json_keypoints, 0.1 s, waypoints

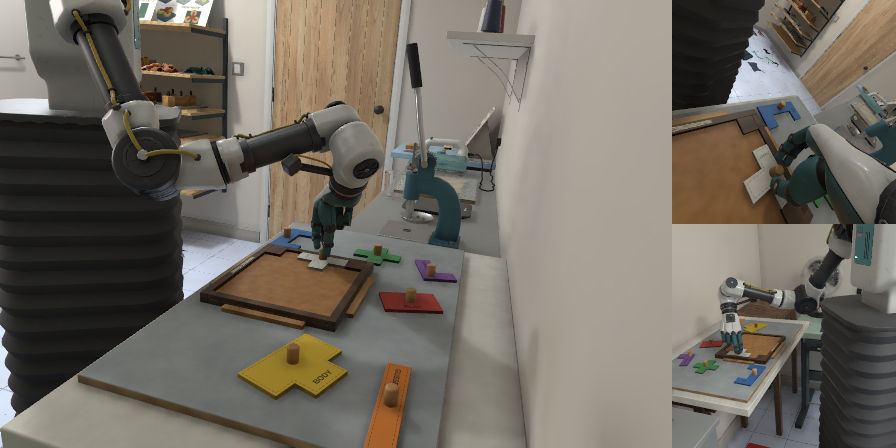R 419 -290 895, -1 0 -100, 2 100 0, 22, tips 15 28 124, 24 65 125, 7 65 126, -10 41 60, -22 40 55. Base. Camera 200 -1107 1204, 27 92 -30, 96 -26 8
{"arm": {"points": [419.7, -289.8, 1015.4, 418.5, -310.6, 895.4, 419.2, -268.6, 895.5], "thumb": [15.4, 27.9, 124.4], "index": [24.3, 65.1, 125.5], "middle": [6.8, 65.0, 125.6], "ring": [-9.8, 41.0, 60.2], "little": [-21.5, 40.2, 54.7]}, "base": [0.0, 0.0, 0.000]}

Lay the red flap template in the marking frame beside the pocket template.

{"arm": {"points": [442.7, -316.5, 1045.4, 437.5, -337.8, 925.5, 448.0, -295.4, 925.4], "thumb": [15.4, 27.7, 124.4], "index": [24.4, 66.5, 125.6], "middle": [6.8, 66.2, 125.7], "ring": [-9.7, 39.5, 64.5], "little": [-21.5, 39.2, 58.7]}, "base": [-0.2, -0.1, 0.000]}
